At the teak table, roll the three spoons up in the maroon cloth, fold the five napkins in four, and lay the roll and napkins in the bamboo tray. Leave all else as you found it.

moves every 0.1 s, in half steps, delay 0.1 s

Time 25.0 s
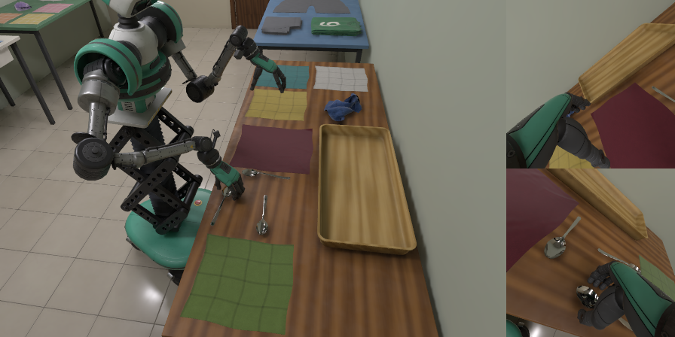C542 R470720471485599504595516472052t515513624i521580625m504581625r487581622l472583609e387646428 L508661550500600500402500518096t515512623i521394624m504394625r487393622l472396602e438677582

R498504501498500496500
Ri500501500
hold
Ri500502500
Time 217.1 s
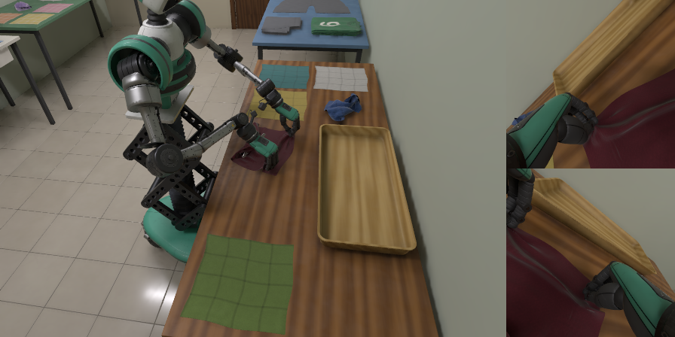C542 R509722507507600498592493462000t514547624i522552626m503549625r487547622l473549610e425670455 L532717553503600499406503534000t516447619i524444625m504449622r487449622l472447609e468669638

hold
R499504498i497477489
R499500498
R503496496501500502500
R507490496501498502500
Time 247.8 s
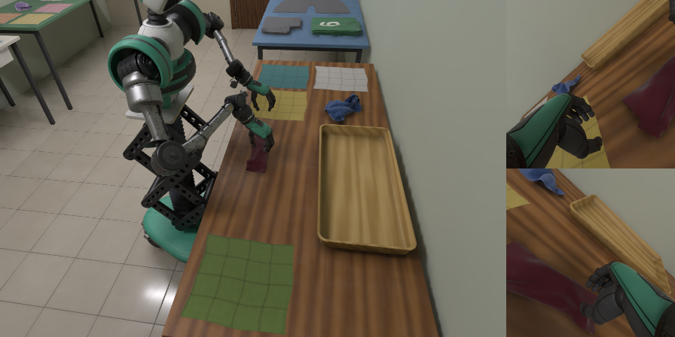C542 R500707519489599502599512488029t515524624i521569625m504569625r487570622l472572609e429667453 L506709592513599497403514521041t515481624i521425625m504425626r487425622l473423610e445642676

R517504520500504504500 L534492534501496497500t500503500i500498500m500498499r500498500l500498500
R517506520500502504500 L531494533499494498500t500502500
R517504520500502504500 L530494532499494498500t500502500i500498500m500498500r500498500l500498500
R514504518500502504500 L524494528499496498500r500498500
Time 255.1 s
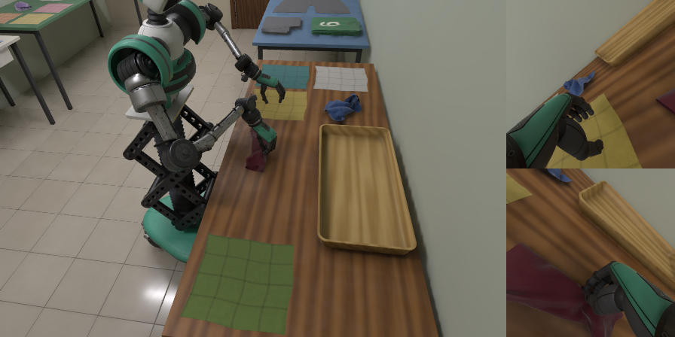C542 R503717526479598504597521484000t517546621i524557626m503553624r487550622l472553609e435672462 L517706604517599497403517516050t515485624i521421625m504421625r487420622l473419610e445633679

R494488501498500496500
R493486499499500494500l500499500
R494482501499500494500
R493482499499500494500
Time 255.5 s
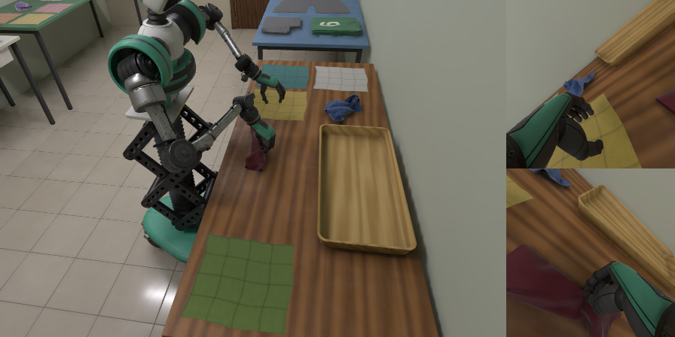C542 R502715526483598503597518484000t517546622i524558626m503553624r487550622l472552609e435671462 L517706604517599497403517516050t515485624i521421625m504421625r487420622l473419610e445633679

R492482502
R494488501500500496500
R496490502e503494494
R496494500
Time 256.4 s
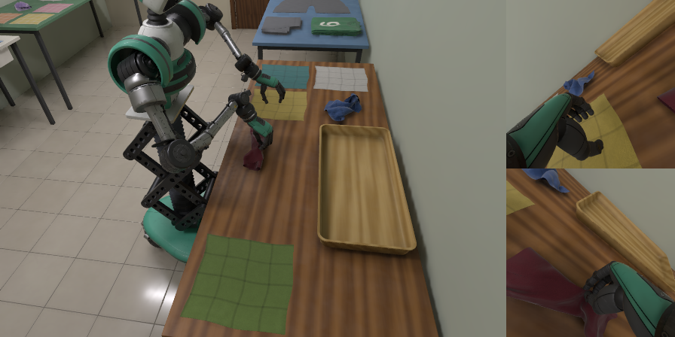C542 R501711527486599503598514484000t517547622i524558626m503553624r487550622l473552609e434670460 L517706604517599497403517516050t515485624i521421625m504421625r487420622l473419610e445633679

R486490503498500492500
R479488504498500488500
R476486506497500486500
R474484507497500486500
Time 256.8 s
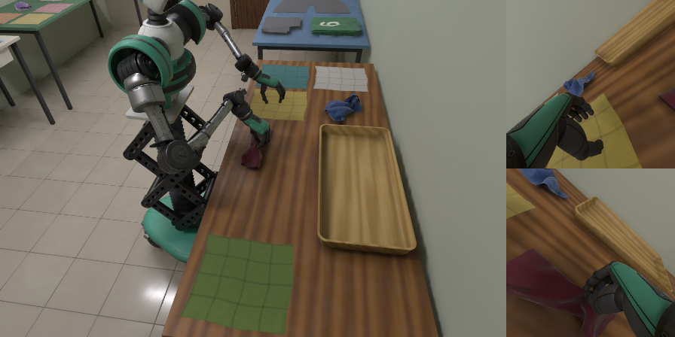C542 R498709527493600501598508484000t517547622i524558626m503553624r487550622l473552609e433670459 L517706604517599497403517516050t515485624i521421625m504421625r487420622l473419610e445633679

R474488507497500486500
R475492504499500485500
R475496504499500485500
R474500507497500486500
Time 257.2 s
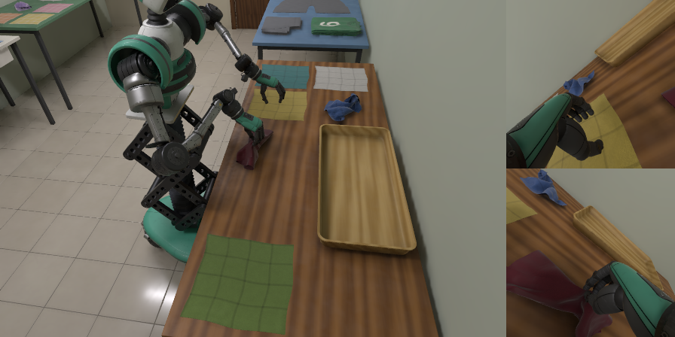C542 R494707528503600500599497484000t517547622i524558626m503553624r487550622l473552609e429671457 L517706604517599497403517516050t515485624i521421625m504421625r487420622l473419610e445633679

R472504508497500486500
R471506506497500486500
R473506505499500485500
R473508505497500486500
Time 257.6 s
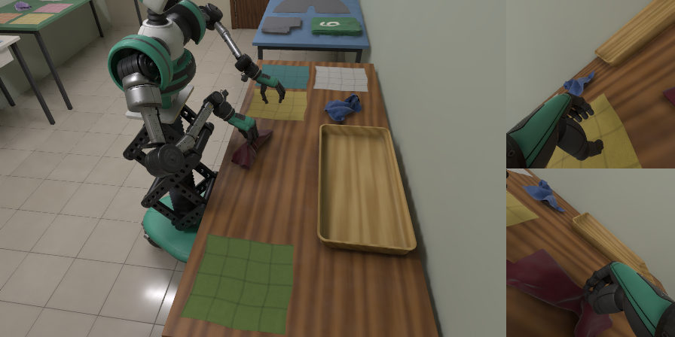C542 R489708529513599498598487484000t517547622i524558626m503553624r487550622l473552609e425672456 L517706604517599497403517516050t515485624i521421625m504421625r487420622l473419610e445633679

R476508506497500486500
R478508505496500484500
R480512506498500483500
R480516506498500483500
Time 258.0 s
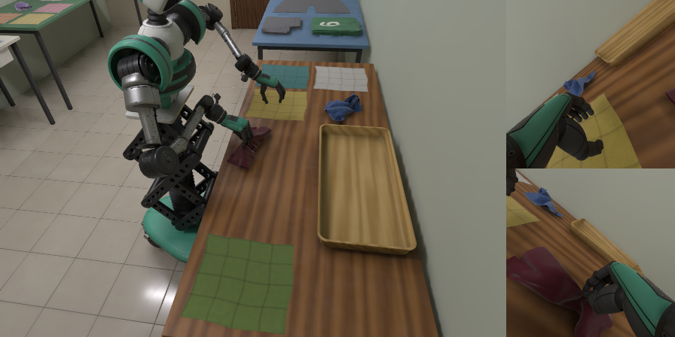C542 R484709530524597496596476485000t517547621i524557626m503553624r487550622l473552609e420673456 L517706604517599497403517516050t515485624i521421625m504421625r487420622l473419610e445633679

R482518505498500483500
R481520503498500483500
R481522503498500483500e488502499
R482524505496500484500
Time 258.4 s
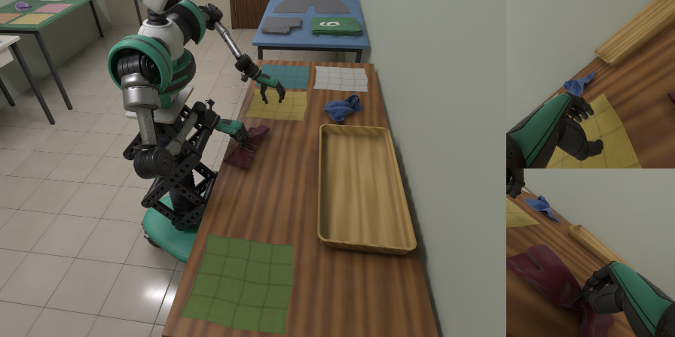C542 R481713531535593495592465485000t517547621i524557626m503553624r487550622l473552609e416673456 L517706604517599497403517516050t515485624i521421625m504421625r487420622l473419610e445633679

R487522505496500484500
R488520504498500488500
R492514502500500491500
R494510501499500494500
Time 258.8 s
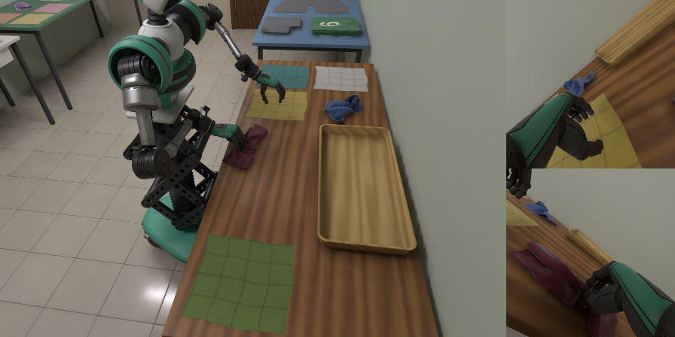C542 R479717532544589493588455486000t517547621i524557626m503553624r487550622l473552609e414674457 L517706604517599497403517516050t515485624i521421625m504421625r487420622l473419610e445633679

hold
R498502501
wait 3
R500500500
R502502499
R502504499
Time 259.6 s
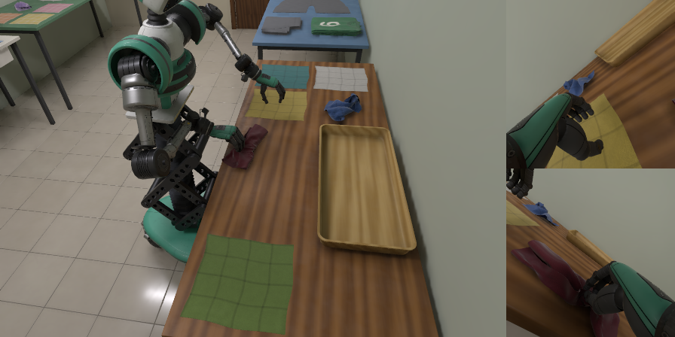C542 R479718532546588492587453486000t517547621i524557626m503553624r487550622l473552609e413675457 L517706604517599497403517516050t515485624i521421625m504421625r487420622l473419610e445633679

R502504499
R502504499
hold
R500502500t500512494i496487495m501496498r500501500l500502500
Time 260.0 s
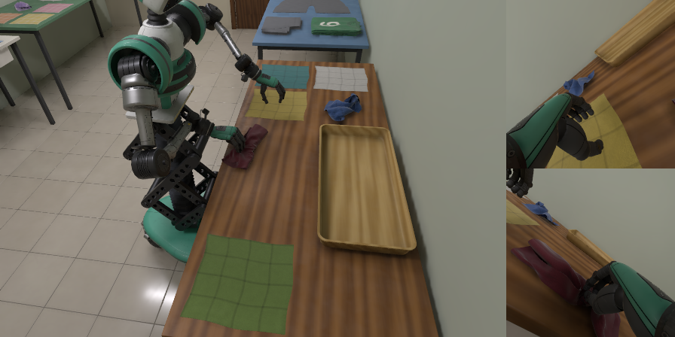C542 R479719532546588492587453486000t517547621i524557626m503553624r487550622l473552609e413675457 L517706604517599497403517516050t515485624i521421625m504421625r487420622l473419610e445633679

Rt499499500i497495498m501501500r500506500l500505500
R498498501t498490503i498500500m501505501r500508500l500506500
Rt499488503r500507500l500505500
Rt499489503i499501500m500505501l500505500
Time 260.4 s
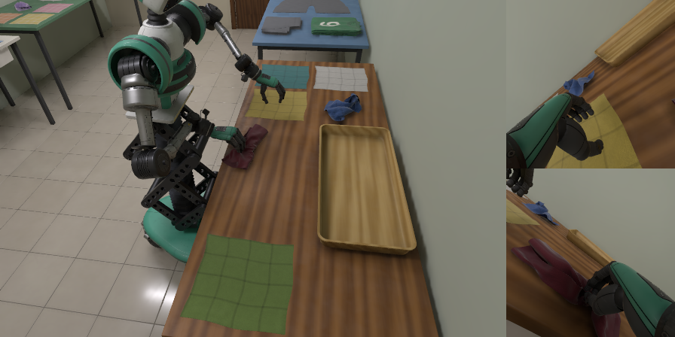C542 R479719532546588492587453486000t516544622i521558626m504555624r487555622l473556609e413675457 L517706604517599497403517516050t515485624i521421625m504421625r487420622l473419610e445633679

Rt500494501i500502500r500503500l500505500
R498498501i500503500r500503500l500504500
Rm500501500l500503500
R498498501t500498500i500503500m500503500r500503500l500503500
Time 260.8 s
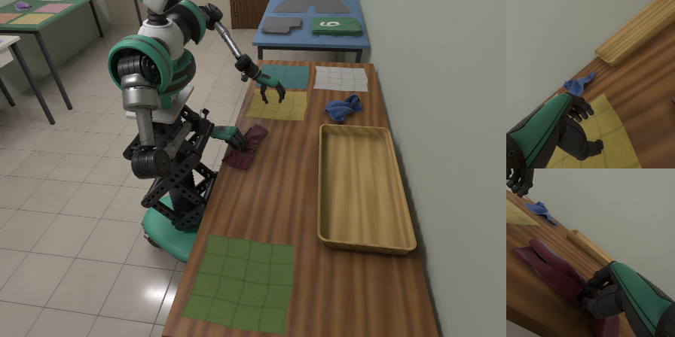C542 R479719532546588492587453486011t515534625i521559626m504560625r487560622l473562609e413675457 L517706604517599497403517516050t515485624i521421625m504421625r487420622l473419610e445633679

R497496499i500501500m500502500
R496492500t500497500i500502500m500503500r500502500l500502500
R496490500501500502500m500501500
R496484500t500498500i500502500m500502500r500502500l500502500
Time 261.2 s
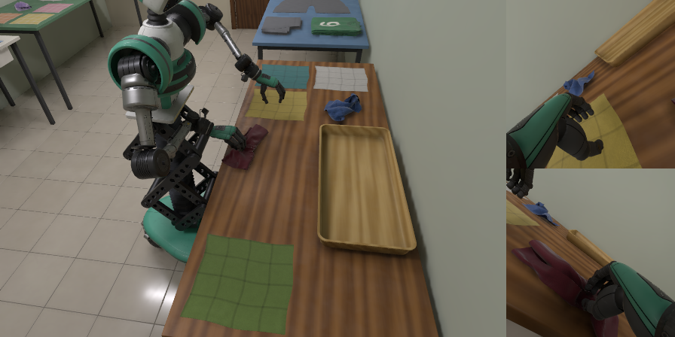C542 R478718532546588493587453486015t515532625i521562626m504562625r487563622l473565609e413675457 L517706604517599497403517516050t515485624i521421625m504421625r487420622l473419610e445633679

R497478499500500504500i500502500
R496474500501500506500t500499500
R497474499501500506500t500498500i500502500m500501500r500502500l500502500
R496478497501500506500m500501500
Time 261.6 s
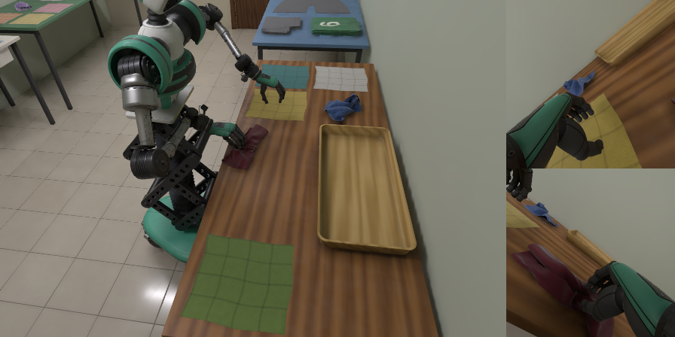C542 R477714532543590493589456486019t515530625i521564626m504564625r487564622l473566609e413674456 L517706604517599497403517516050t515485624i521421625m504421625r487420622l473419610e445633679

R498480496501500506500t500498500m500502500
R503482492501500506500t500497500i500503500m500504500r500503500l500503500
R507484487501500506500t500498500i500502500m500502500r500501500l500502500
R510484481502500508500t500495500i500505500m500505500r500505500l500505500
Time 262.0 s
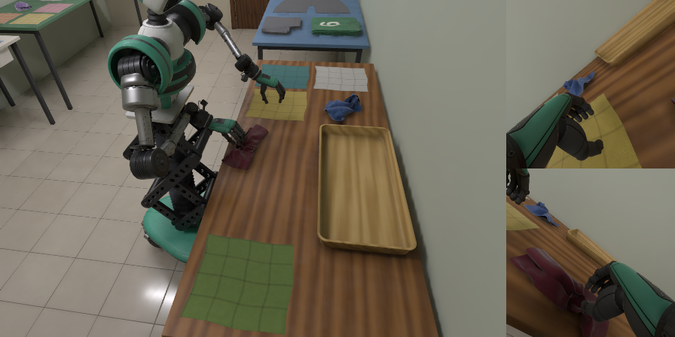C542 R477710531539592494591460485023t515528625i521566626m504566625r487566622l473568609e413673455 L517706604517599497403517516050t515485624i521421625m504421625r487420622l473419610e445633679

R513486473501500511500t500498500i500502500m500501500r500501500l499501500
R515486465501500511500t500494500i500506500m500506500r500506500l499506500e509470470
R519486459501500511500t501499500i500501500m500501500r500501500l500501500
R522486457501500511500t501494500i500506500m500506500r500507500l500506500
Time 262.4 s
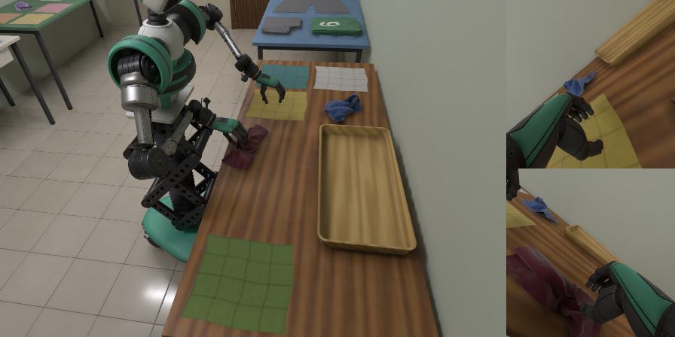C542 R479707526533594495593466485031t514524625i521570626m504570626r487570622l472572609e414669451 L517706604517599497403517516050t515485624i521421625m504421625r487420622l473419610e445633679

R522488455502500512500t500499500i500501500m500501500r500501500l500501500
R521488458503500510500t500493500i500506500m500506500r500506499l500506500
R521490458503500510500t500499500i500501500m500501500r500501499l500501500
R519492463502500508500t500494500i500506500m500506500r500506500l500506500
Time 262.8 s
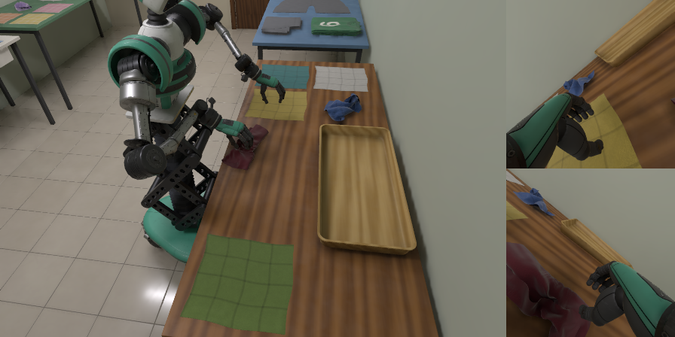C542 R483705518526596496595474485039t515520625i521574626m504574626r487575622l472577610e414662444 L517706604517599497403517516050t515485624i521421625m504421625r487420622l473419610e445633679

R516492469501500506500t500499500i500501500m500501500r500501500l500501500
R510494477500500504500t500493500i500506500m500506500r500506500l500506500
R508496485500500504500t500493500i500506500m500506500r500506500l500505500
hold
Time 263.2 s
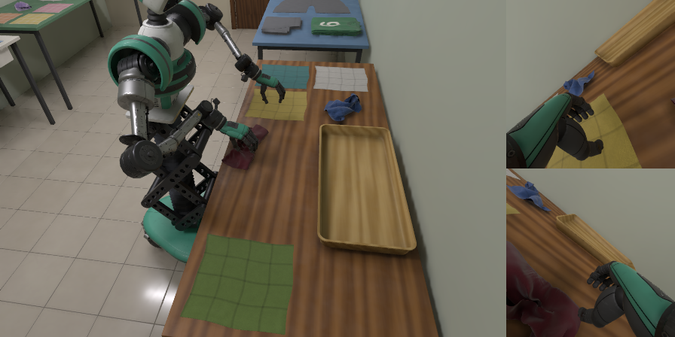C542 R486704511522598497596478485048t515515625i521578626m504579626r487579622l472581610e414656440 L517706604517599497403517516050t515485624i521421625m504421625r487420622l473419610e445633679

R501500497l500503500
hold
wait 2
R502500495t500501500l500499500 L497498495t500501500i500499500m500499500r500499500l500499500
R504500487t500500499r500499500 L494498488t500502500i500498500m500498500r500498500l500498500
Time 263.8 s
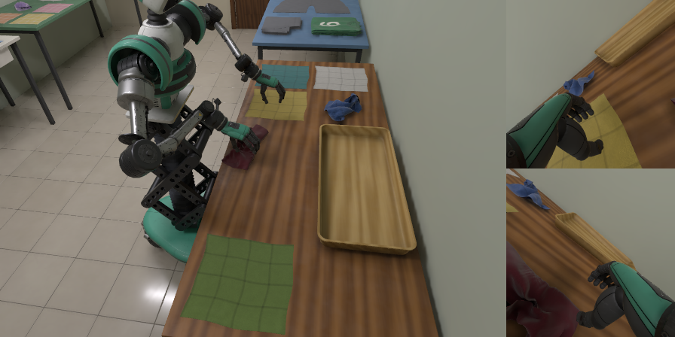C542 R487704510520598497597480485060t515509625i521584626m504584626r487584622l472587610e414655439 L517706604517599497403517516050t515485624i521421625m504421625r487420622l473419610e445633679

R508500476t500504500i500498500m500498500 L490498476501502502500
R511498465t500501500i500499500m500499500 L484498465501504502500t500502500i500498500m500498500r500498500l500498500e511522490
R513498452t500504500i500498500m500498500l500499500 L481498456501504502500
R516500444t500499500i500500499r500499500 L478496449501504502500t500502500i500498500m500498500r500498500l500498500
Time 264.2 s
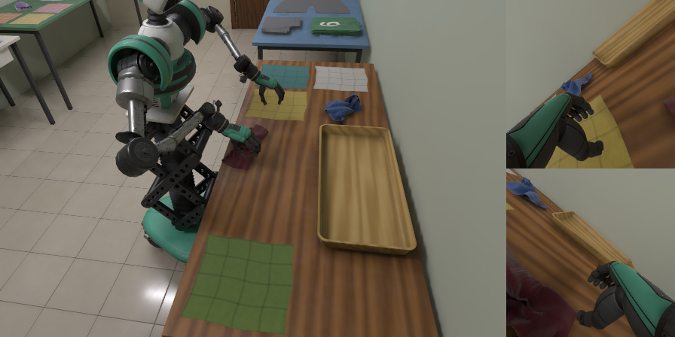C542 R488704506520598497597480485056t515511624i521583626m504583626r487584622l472586610e413651437 L515706600516599498403516517053t515487624i521419625m504419625r487419622l472417610e446636678

R518500439t500500499i500499500 L475496443501504502500
R520500435t500501500r500499500l500499499 L474496441501506502500t500502500i500498500r500498500l500498500
R521498433t500501500 L475498439499506503500
R522500430m500499500r500499500 L475498439499506503500t500502500i500498500m500498500r500498500
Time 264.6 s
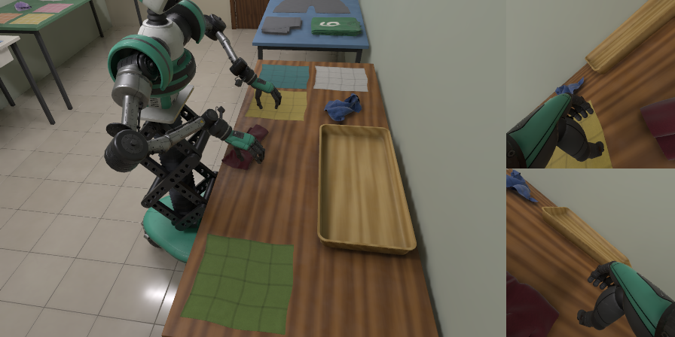C542 R492704494520598497597480485055t515512624i521582626m504582626r487583622l473585610e409641432 L510706589515599498403515520057t515489624i521417625m504417625r487417622l472414610e448645674

R521500428i500499500l500499500 L474498441
R520500431r500498500 L476498445501504502500l500499500
R519498436t500501500i500499500m500499500 L479498448501504502500
R517498442l500499500 L480500449501504502500t500501500i500499500r500499500e516538462
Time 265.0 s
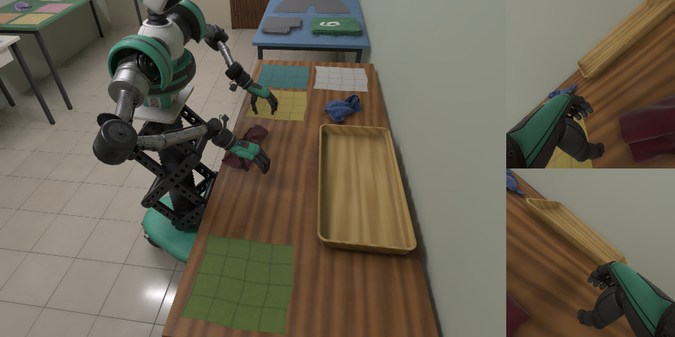C542 R496704481520598497597480485054t515513624i521581626m504581626r487582622l473584609e405632430 L505705577513599497404514523060t515491624i521416625m503416625r487415622l472413610e451656667

R514500450t500505500i500498500m500498500 L479502448501504502500
R513500460t500501500r500499500l500499500 L478504444501504502500t500501500i500499500m501499500l500499500
R509500470t500504500i500498500 L477506442501504502500
R506498481t500499500 L477506442500504500500t500501500i500499500m500498500r500499500
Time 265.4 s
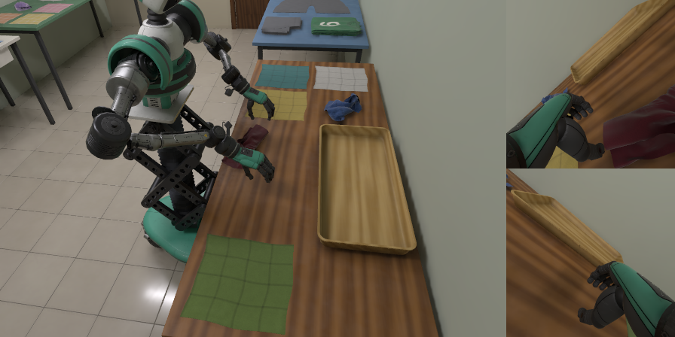C542 R499704470520598497597480485049t515515624i521580626m504580626r487581622l473583609e403627429 L501706566512599497404512526061t515491624i521415625m504415625r487414622l472412610e454664658

R502498490 L478506441498506501500
L479506443t500502500i500499500l501499500
R500500500 L480506445501504502500e514526450
L479506448501504502500i500499500m500499500r500499500
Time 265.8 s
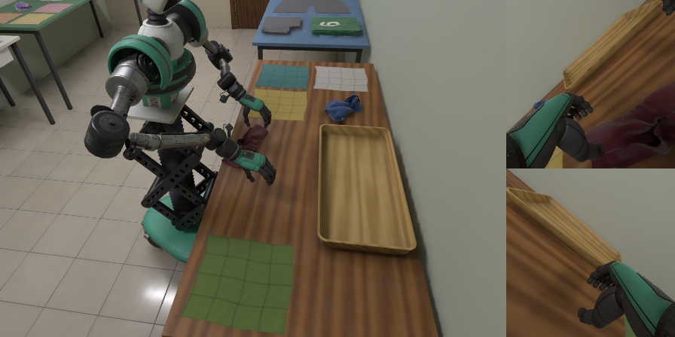C542 R500703467520598497597479485049t515515624i521579626m504579626r487580622l473582609e402626429 L497707555511599497405512529064t514492624i521414625m504414625r487413622l472411609e455672648

L482506453
L485506458501502502500i500498500r500498500l499498499
L488504464i500499500
L489502470500504500500t501501500i500499500m500499500l499497499
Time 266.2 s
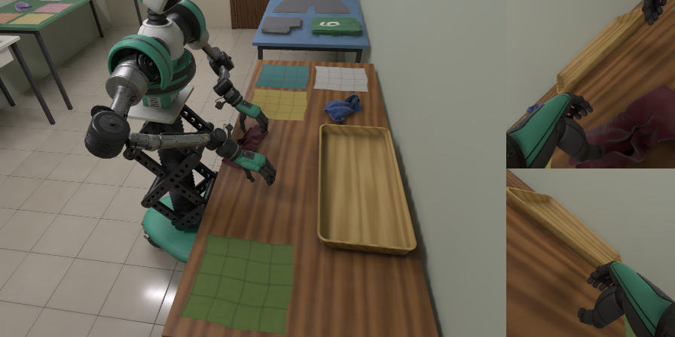C542 R500704468520598497597479485049t515515624i521579626m504579626r487580622l473582609e403626429 L493708545510599497405511531066t514493624i521413625m504413625r487412622l473412610e457676639

L491502478
L495502487
Lt500501500
L499500498
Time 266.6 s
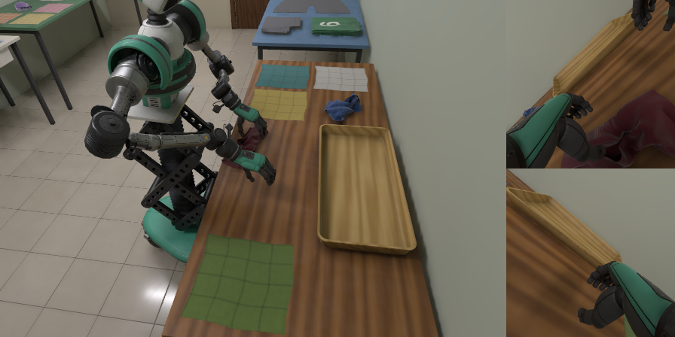C542 R500703468520598497597479485049t515515624i521579626m504579626r487580622l473582609e403626429 L492709540510599497406511533067t515494624i521412625m504412625r487411622l473411609e457678634

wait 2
L497500499499500503500i500499500
L496500497
L495502494502500504500
L494502492502500504500t500501500m500499500r500499500
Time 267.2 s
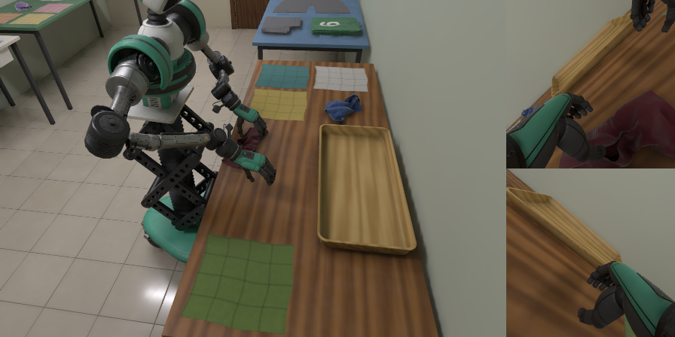C542 R500703468520598497597479485049t515515624i521579626m504579626r487580622l473582609e403626429 L491709539509600497406510533068t515495624i521412625m504412625r487411622l473411609e457678634

L492504493502500504500
L492504493502500504500i500499500l500497499
L493506495502500504500
L495506496500500504500
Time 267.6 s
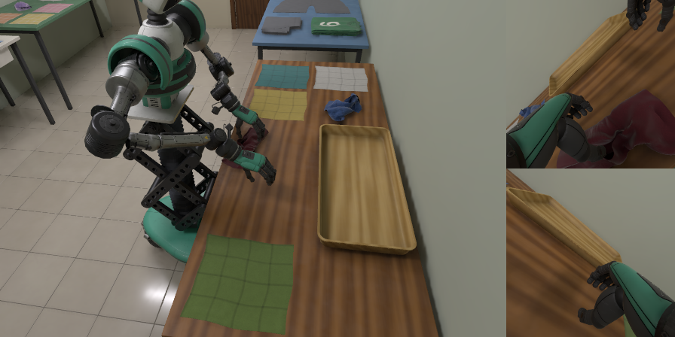C542 R500703468520598497597479485049t515515624i521579626m504579626r487580622l473582609e403626429 L489710538506600498406507533069t515495624i521411625m504411625r487411622l473410609e457679632

L496508497
L497508499501500502500t500501500r501499500
L498512501
L498514501
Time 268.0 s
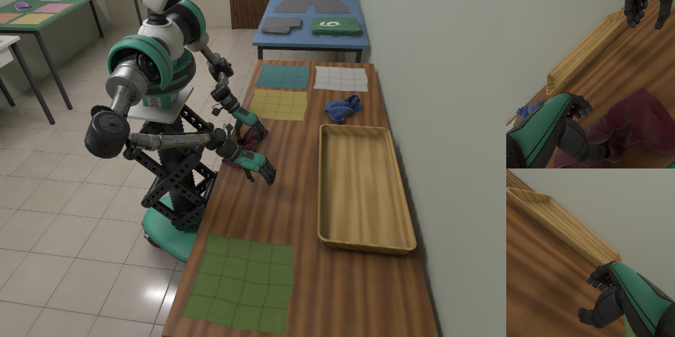C542 R500703468520598497597479485049t515515624i521579626m504579626r487580622l473582609e403626429 L489712537504600499406505533070t515495624i521411625m504411625r487410622l472408608e456680631

L500518500
L500518500501500502500m500499500
L500520500
L498518501
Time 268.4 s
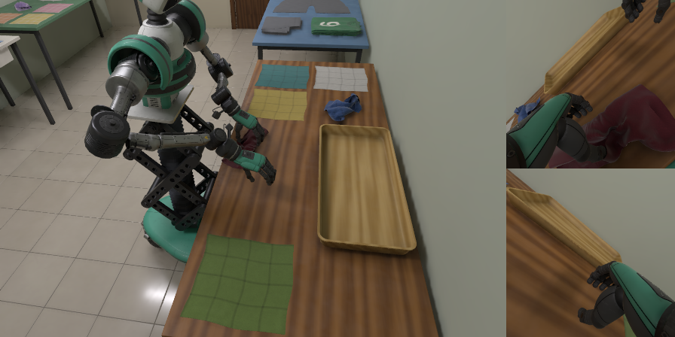C542 R500703468520598497597479485049t515515624i521579626m504579626r487580622l473582609e403626429 L489715537504600499406504533070t515496624i521411625m504411625r488410622l472408608e456680631

L498518501e502498504
L498518501i500499500l500499500
L500516500m500499501
L500514500
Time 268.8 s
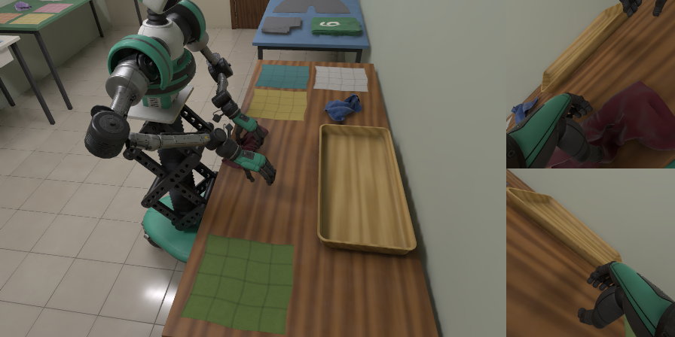C542 R500703468520598497597479485049t515515624i521579626m504579626r487580622l473582609e403626429 L488719537504600500406504533071t515496624i521410625m504410625r488410622l472408608e456680631

L500508500
L500506500
hold
hold
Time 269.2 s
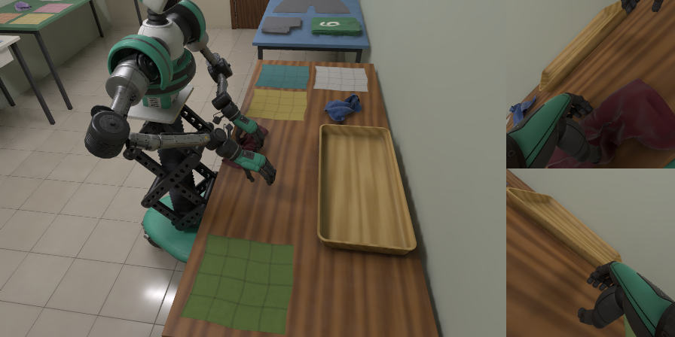C542 R500703468520598497597479485049t515515624i521579626m504579626r487580622l473582609e403626429 L488721537504600500406504533071t515496624i521410625m504409626r488410622l472408608e455680631

hold
Lt500498500i500502500r500504500l500504501
Lt500493500i500505500m500502499r500506500l500506501
Lt500496500i500504500m500505500r500503500l500503501
Lt500494500i500504500m500502500r500504500l500503500
Lt500501500i500501500m500502500r500499500l500499500
